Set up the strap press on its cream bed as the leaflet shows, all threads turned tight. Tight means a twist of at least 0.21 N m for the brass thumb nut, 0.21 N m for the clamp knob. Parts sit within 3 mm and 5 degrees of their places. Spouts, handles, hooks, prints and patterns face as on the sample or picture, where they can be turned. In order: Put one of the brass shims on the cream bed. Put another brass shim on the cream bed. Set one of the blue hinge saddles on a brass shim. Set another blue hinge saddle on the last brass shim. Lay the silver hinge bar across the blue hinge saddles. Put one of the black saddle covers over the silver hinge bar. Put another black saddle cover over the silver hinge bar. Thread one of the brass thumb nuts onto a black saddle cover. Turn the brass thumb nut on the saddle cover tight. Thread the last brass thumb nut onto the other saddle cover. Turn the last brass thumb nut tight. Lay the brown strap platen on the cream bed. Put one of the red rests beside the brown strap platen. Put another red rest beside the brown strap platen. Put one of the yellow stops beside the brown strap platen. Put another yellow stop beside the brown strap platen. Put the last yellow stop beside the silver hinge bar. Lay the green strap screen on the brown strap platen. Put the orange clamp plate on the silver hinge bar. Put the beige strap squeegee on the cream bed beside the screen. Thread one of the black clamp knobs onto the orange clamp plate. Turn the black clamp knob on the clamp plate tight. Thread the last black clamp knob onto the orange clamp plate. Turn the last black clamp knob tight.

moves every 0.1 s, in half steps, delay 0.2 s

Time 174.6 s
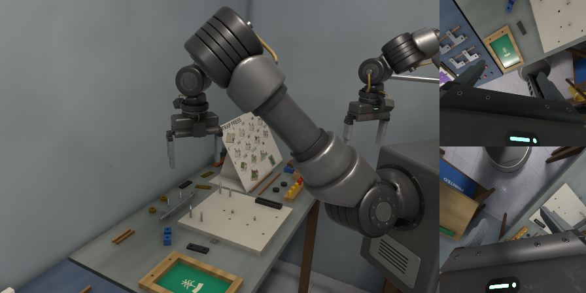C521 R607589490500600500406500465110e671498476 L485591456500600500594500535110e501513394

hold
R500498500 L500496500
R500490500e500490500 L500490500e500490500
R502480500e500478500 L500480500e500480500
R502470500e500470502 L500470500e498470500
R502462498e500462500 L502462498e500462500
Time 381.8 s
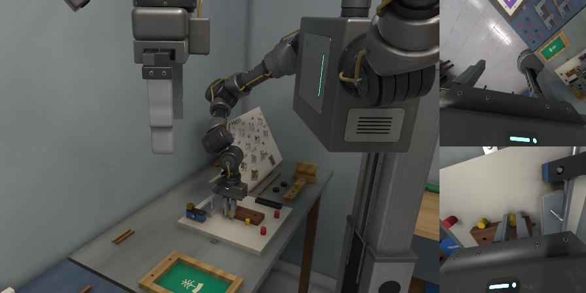C521 R511667516500600500414500551015e503572572 L486532343500600500498500600110e549453338

hold
R500504500
R500508500
R502510500
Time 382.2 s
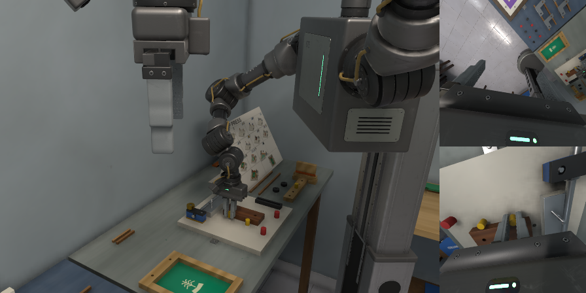C521 R511668516500600500414500551015e503572572 L486532343500600500498500600110e549453338

R502508500500500500510
hold
hold
hold
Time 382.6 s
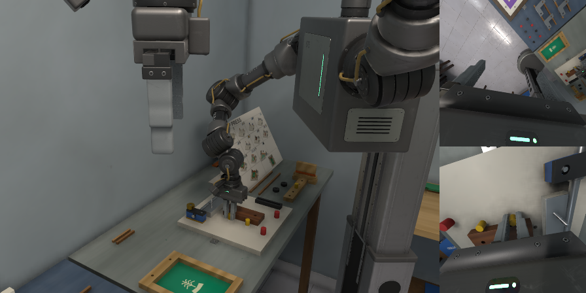C521 R511670516500600500414500551015e504573572 L486532343500600500498500600110e549453338

R500500500
R500498500
R500494500
R500488500
R500482500
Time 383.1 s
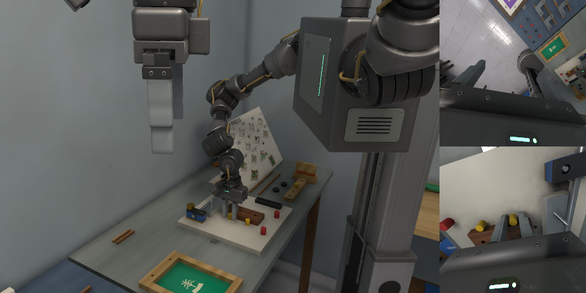C521 R511669516500600500414500551025e504573572 L486532343500600500498500600110e549453338

R500478500
R500478502
R503482505
R511484510500502498500
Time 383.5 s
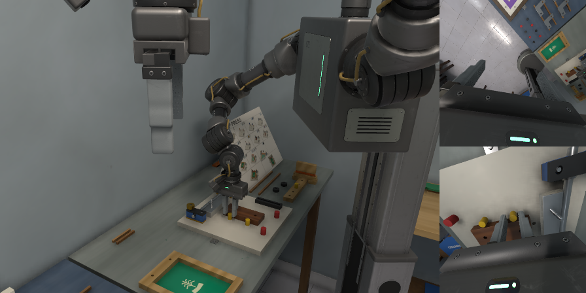C521 R511665516500600500414500551025e503571572 L486532343500600500498500600110e549453338

R518486515
R529488523500504500500e507490519
R553488545500510500500
R578484568500516500500
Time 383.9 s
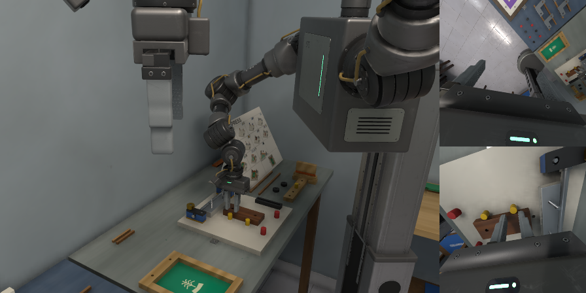C521 R514662518500600500414500552025e502569574 L486532343500600500498500600110e549453338

R592486578500518500500
R592492578500518500513
R593494576500520500500
R595494576500522500500
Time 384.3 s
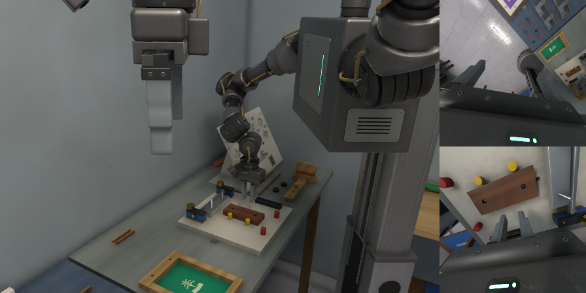C521 R531659533500600500421500561025e512567588 L486532343500600500498500600110e549453338

R595496576500522500500
R592498578500522500500
R592498578500522500500
R591498578498522500500
